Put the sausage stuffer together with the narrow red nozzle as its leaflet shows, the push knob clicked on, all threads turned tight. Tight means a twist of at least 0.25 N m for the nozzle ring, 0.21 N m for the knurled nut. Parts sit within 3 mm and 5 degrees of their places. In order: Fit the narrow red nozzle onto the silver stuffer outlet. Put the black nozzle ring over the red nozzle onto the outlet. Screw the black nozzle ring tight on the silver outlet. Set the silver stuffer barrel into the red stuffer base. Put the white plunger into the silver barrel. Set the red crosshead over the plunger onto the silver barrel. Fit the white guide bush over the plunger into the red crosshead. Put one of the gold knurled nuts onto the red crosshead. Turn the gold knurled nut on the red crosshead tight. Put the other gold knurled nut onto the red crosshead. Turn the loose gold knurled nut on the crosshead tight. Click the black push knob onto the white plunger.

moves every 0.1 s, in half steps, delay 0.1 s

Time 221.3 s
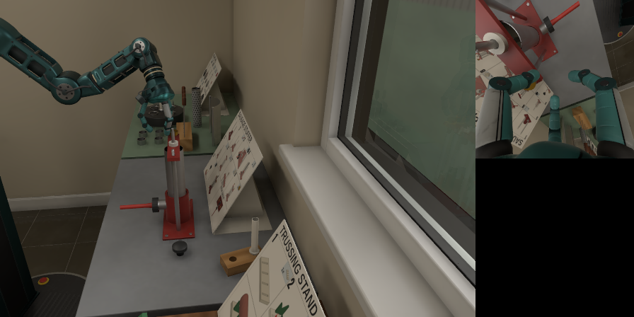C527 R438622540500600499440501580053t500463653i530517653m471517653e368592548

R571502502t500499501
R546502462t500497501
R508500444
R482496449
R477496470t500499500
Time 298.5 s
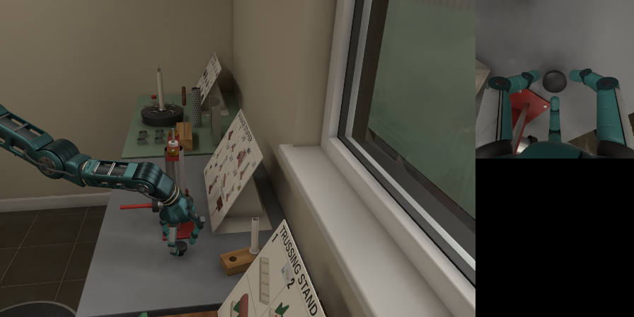C527 R458686473500600500407500464056t500463652i532518652m469518652e378623485

R500504500
R500502500
hold
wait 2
Rt500505500i496498500m504498500
R500500500500502498500
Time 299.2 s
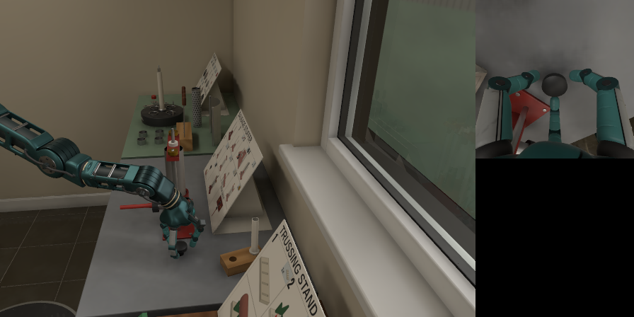C527 R458688473500600500407500464056t500463652i532518652m469518652e379623485

Rt500505500i496498500m504498500
Rt500505500i496498500m504498500
R500498500t500505500i496498500m504498500
Rt500505500i496498500m504498500
Rt500505500i496498500m501499500
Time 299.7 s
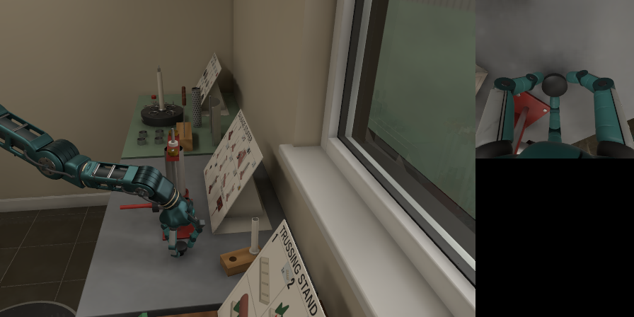C527 R458688473500600500406501465043t500471652i526515652m474515652e378624485

Rt500501500i499499500
Rt500512495i486492493m515491493
Rt500522489i473485485m528484484
hold
R500494500m526485487
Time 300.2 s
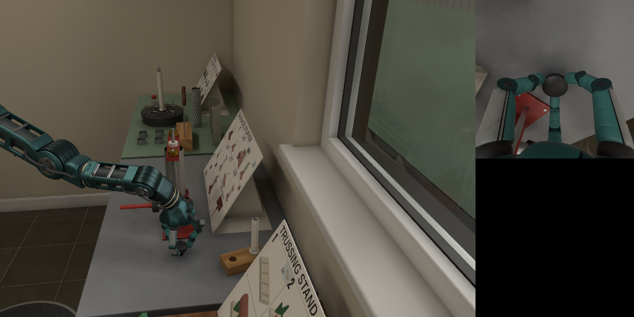C527 R458688473500600500406500465038t500474652i524514652m476514652e378624485

R500484502t500522490i473485485m527485485
R500464502498498498500t500524488i470483482m530483482
R499446504497498493500t500527486i467481479m533481479
R496424507498498489500t500528485i466480478m534480478
R495408511497496485500
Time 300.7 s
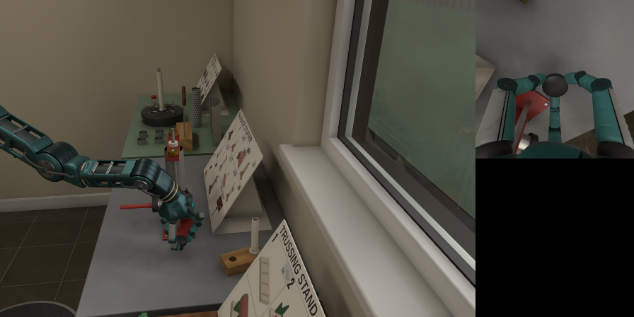C527 R458681473503600499407502464037t500474652i523514651m476514651e377627485

R495394513496496481500
R495390515497496479500
R495390515497494477500
R496390516495494476500
R494392517494494474500
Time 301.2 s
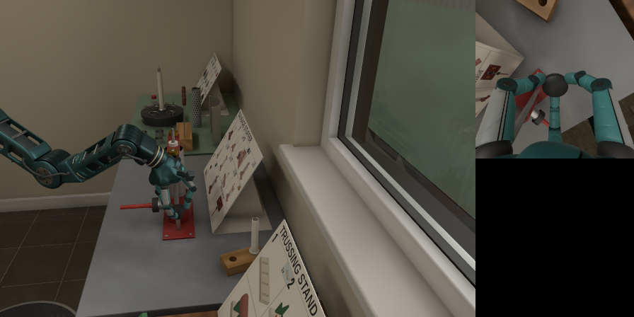C527 R457655476521598497410518460036t500474652i523514651m477514651e373632487

R494394519494494474500
R494394519494494472500
R496394520494494472500
R495394523492492472500
R494396527492490472500
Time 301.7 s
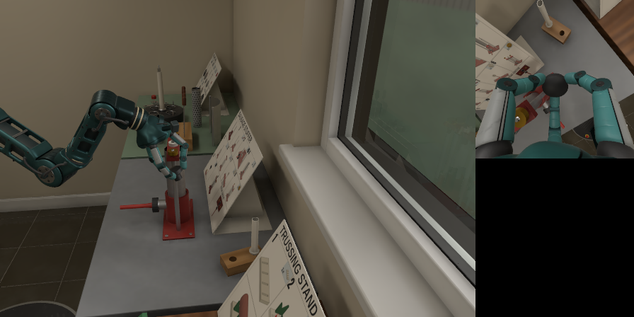C527 R456627481544589493419537454036t500474652i523514651m477514651e374631488

R493398531493488476500
R494404536494488482500
R494414546492484490500
R492430556491480496500
R491456566491474504500
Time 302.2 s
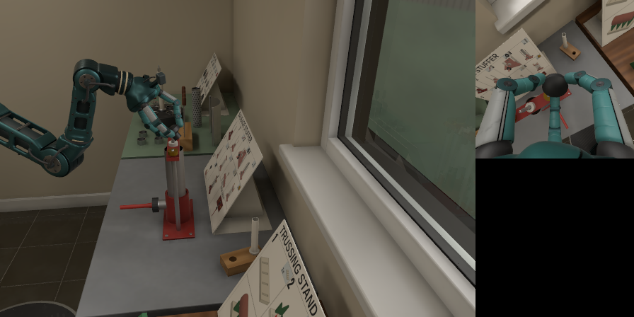C527 R455603488561579493431547445036t500474652i523514651m477514651e380623490

R490482570491472514500
R493504566492472525500
R495514558494476534500
R498516547497480542500
R500510537496482546500
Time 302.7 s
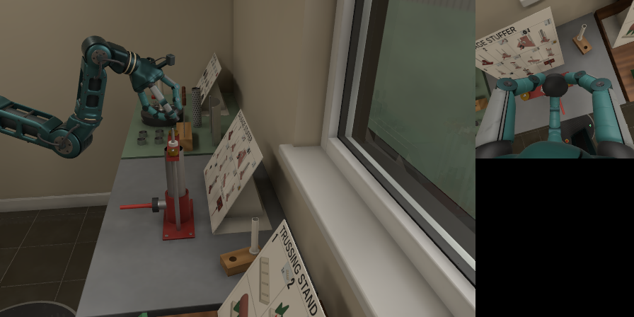C527 R453597505552585499441535427036t500474652i523514651m477514651e385612496

R501502531495486548500
R500498529496488544500
R499494524496490538500
R499494520497492530500
R499494512498494520500
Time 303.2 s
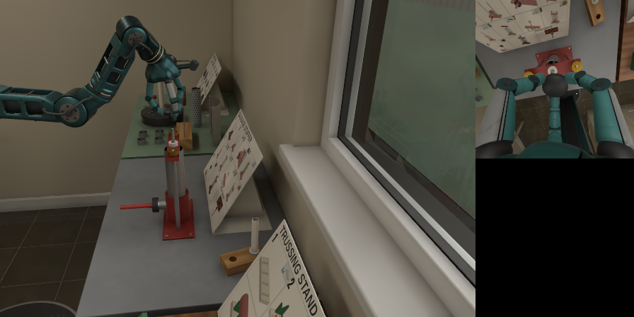C527 R452599514511599500444507418036t500474652i523514651m477514651e390590502

R501498506499496512500
R500498502
R500498502
hold
hold
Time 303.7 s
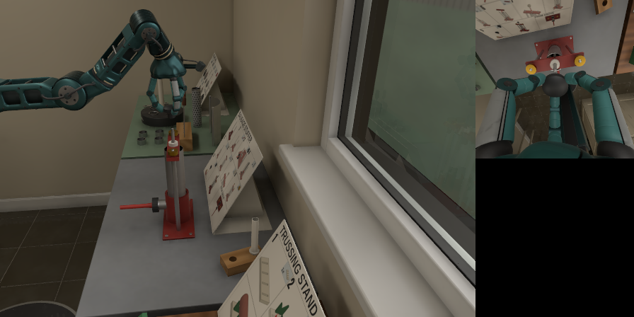C527 R452598516500600500446500416036t500474652i523514651m477514651e390581503

R500500500
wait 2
R500506500
R500514500
R500526500
R500532498
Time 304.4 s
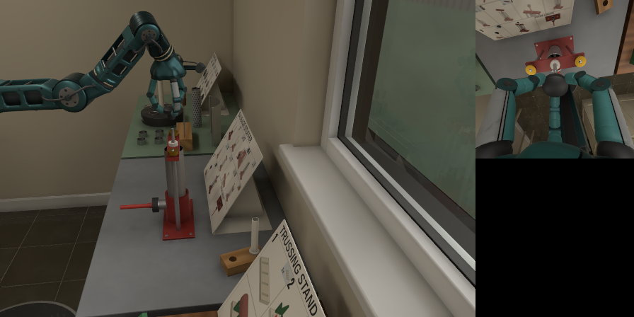C527 R452599516501600500446500416036t500474652i523514651m477514651e390583503

R500534498
R500530500
R500526500
R500520500
R500514500
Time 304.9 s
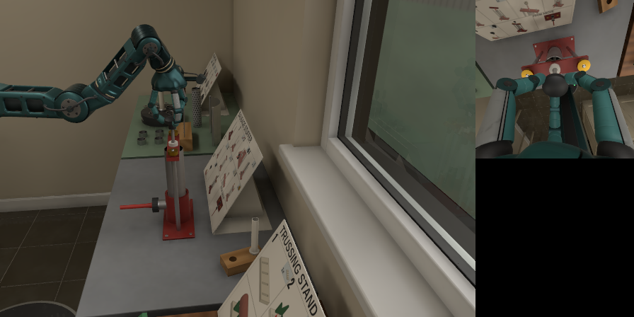C527 R452607516501600500446500416036t500474652i523514651m477514651e390591503

R500510500
hold
hold
R500506500
R500508500
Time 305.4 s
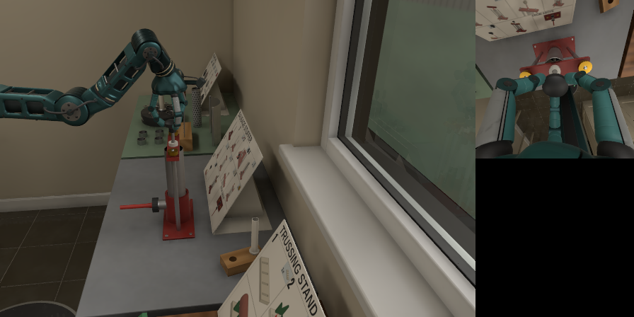C527 R452609516501600500446500416036t500474652i523514651m477514651e390593503

R500514500
R500520500
R500524500
R502530500
R504532501
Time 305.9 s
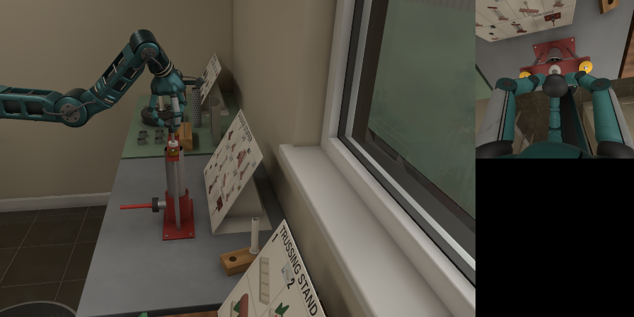C527 R451609516502600500446501416036t500474651i523514651m477513651e390594503

R504532501
R502532500
hold
hold
R504528499
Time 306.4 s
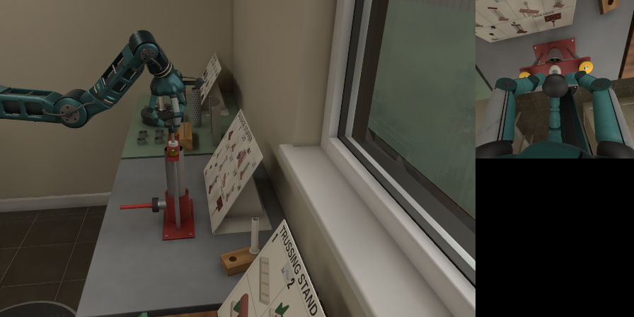C527 R451610516503600500446502416036t500474651i523514651m477513651e390594503

R504522499
R502512500
R502500500
R502486500
R502472500
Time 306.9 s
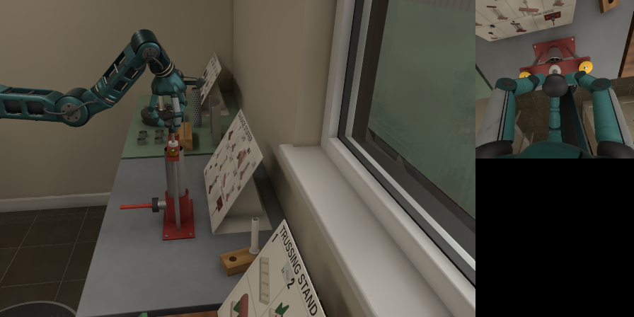C527 R452609516501600500446500416036t500474651i523513651m477513651e390593503

R498462500
R498464500
R498474500
R500484500
R500492500
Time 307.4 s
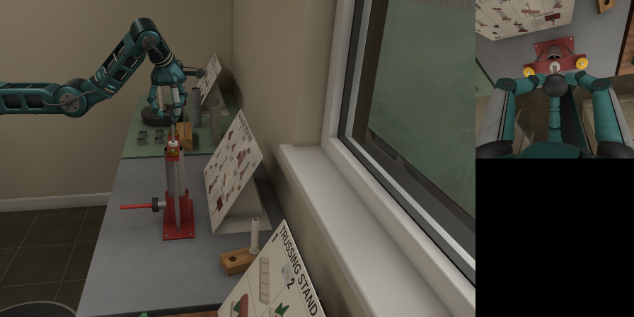C527 R452602516501600500446500416036t500474651i523514651m477513651e390586503

hold
hold
hold
hold
hold
R500504500
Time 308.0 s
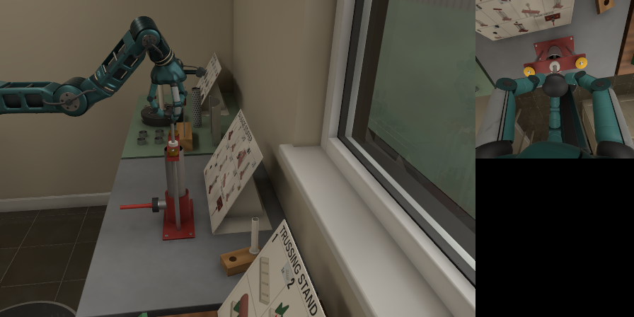C527 R452602516501600500446500416036t500474651i523514651m477513651e390586503

R500510502
R500520502
R500528500
R498530500
R498524500
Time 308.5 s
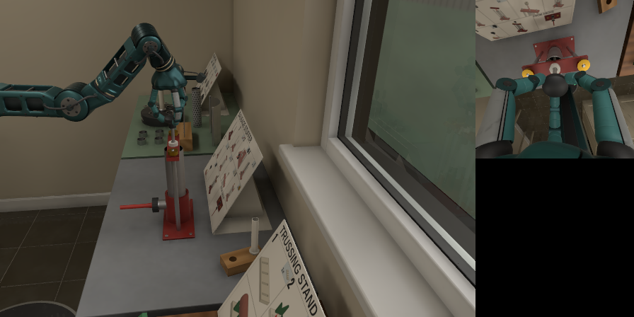C527 R452606516501600500446500416036t500474651i523514651m477513651e390589503

R498516500
R500508500
R500502500
hold
hold
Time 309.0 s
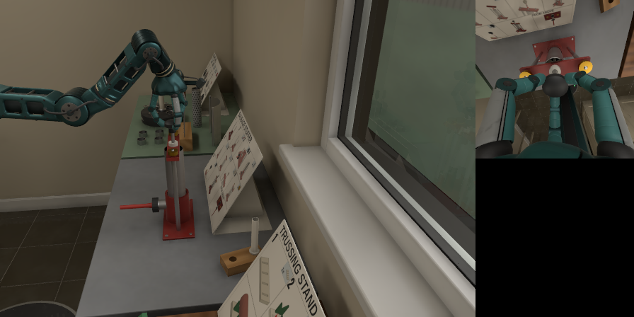C527 R452609516501600500446500416036t500474651i523514651m477513651e390593503

R500504500t500521490i473485485m527484485
Rt500508497i490494496m510494496
Rt500499500i500500501m500500501
Rt500499500i501500500m499500500
Rt500499500i501501500m499501500
Rt500499500i501501500m499501500
Rt500494500i505503500m496503500
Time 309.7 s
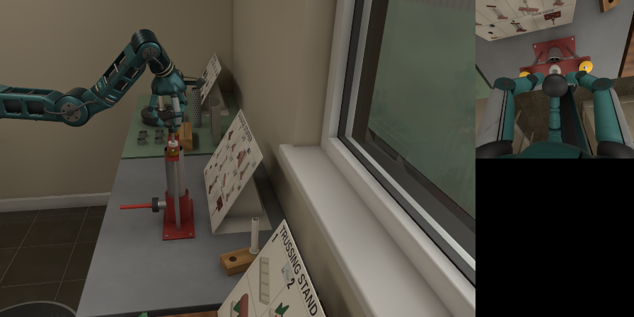C527 R451609516501600500446500416041t500471652i525515652m474515652e390593503

Rt500491500i507504500m493504500
hold
Ri503502500m497502500
hold
Rt500500501
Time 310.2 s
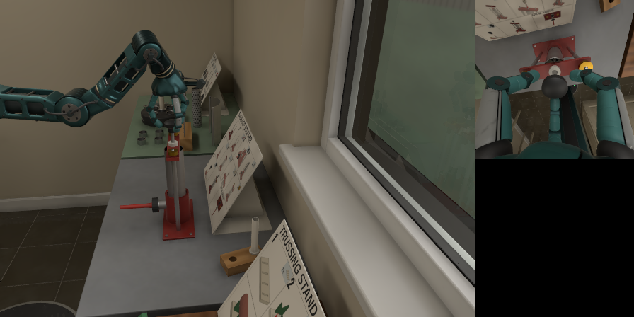C527 R452610516501600500446500416058t500462653i532519652m468519652e390593503

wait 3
R500492500t500497500i503502501m497502501
R500484500t500491500i508504501m492504501
R498474500500500498500t500490499i509505500m491505500
R496468499501500494500t500493500
R494466499501500488500
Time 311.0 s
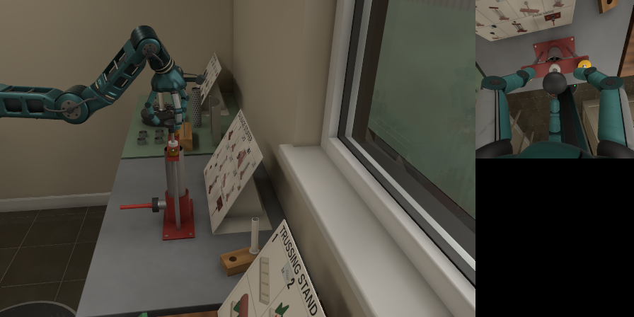C527 R451606516502600500446501416074t500454652i539523653m461523653e390591503

R492468500502500482500t500499500
R488478499501500476500
R484484498503500470500
R482488498502500466500
R480488499502500464500
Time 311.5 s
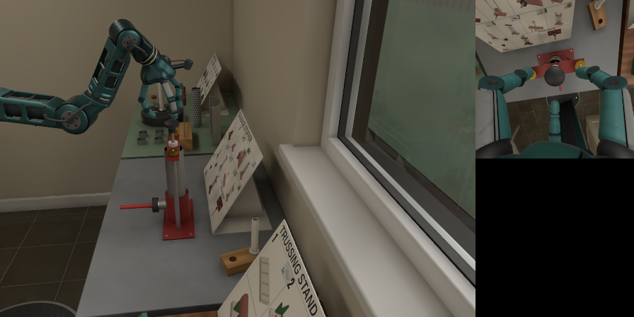C527 R449599516523597502447514416079t500452652i541524652m459524652e389598502

R480490499502500464500
R480490499502500464500
R482490498503500468500
R486492499502500472500
R490494500502500480500
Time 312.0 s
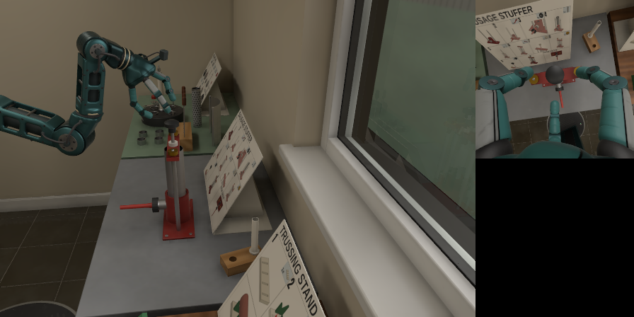C527 R445596516552585503454531417079t500452652i541524652m459524652e385614501

R494496501501500488500
hold
hold
R500500500500500500500
hold
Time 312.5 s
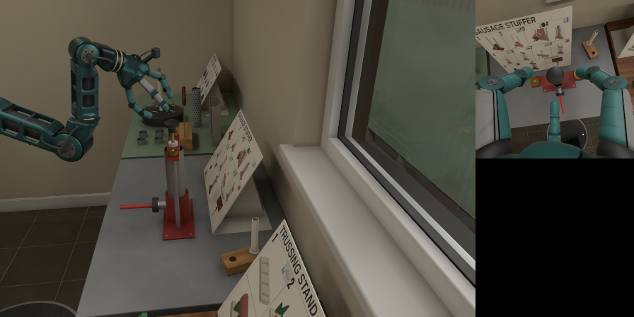C527 R444595516559581504457535417079t500452652i541524652m459524652e383618500

hold
hold
hold
hold
hold
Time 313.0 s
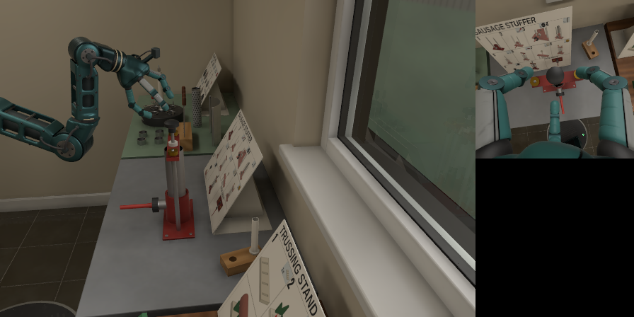C527 R444595516559581504457535417079t500452652i541524652m459524652e383618500

done
